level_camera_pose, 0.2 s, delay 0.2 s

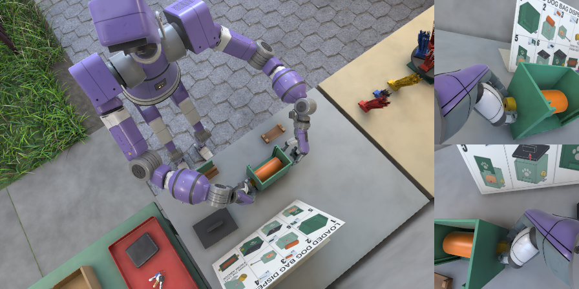R 51 1148 286, 32 55 77, 44 63 -64, 10, tips 15 30 124, 15 65 125, 6 45 63, -10 43 56. L 195 1146 388, -64 66 -38, -57 -8 82, 19, tips 17 -25 123, 15 -73 125, 7 -43 74, -10 -40 66. Base. Camera 2037, -7 93 37, 100 7 0
R513787322532555577544563436010t500500500i500500500m500500500r500500500 L549786347436566462443492582019t500500500i500500500m500500500r500500500 B500500500

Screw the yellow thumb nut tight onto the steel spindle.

R513787322532555577545563436000t507538482i507465482 L549787347417554489453442566021t499503501
